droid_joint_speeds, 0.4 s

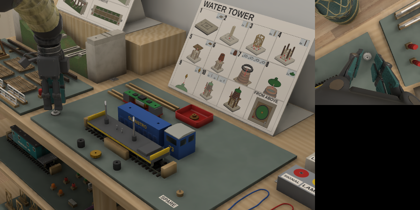R joints 136 -16 59 90 -35 -59 97, 554 354 53, -1 0 -100, 37 93 0, 33. Torso joints 440. Camera 394 -1005 734, 29 84 -46, 94 -33 -1

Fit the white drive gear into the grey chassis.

[-0.02, -0.02, -0.03, 0.02, -0.01, 0.06, 0.01, 0.70, 0.000]
